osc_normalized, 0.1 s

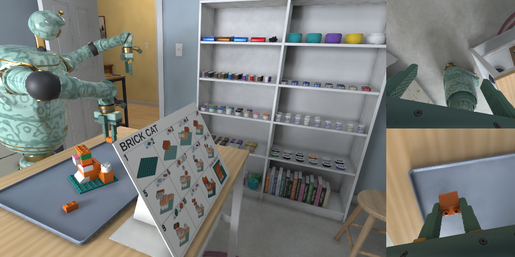R 413 -251 57, 1 1 -100, 85 -53 0, 30. L 479 352 274, -1 0 -100, 23 -97 -1, 110. Base. Camera 568 -1284 462, 20 92 -34, 98 -20 2

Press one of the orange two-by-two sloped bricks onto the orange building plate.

[-0.015, -0.050, 0.022, 0.000, 0.011, -0.104, 1.00, 0.000, 0.000, 0.000, 0.000, 0.000, 0.000, -1.00, 0.000, 0.000, 0.000]
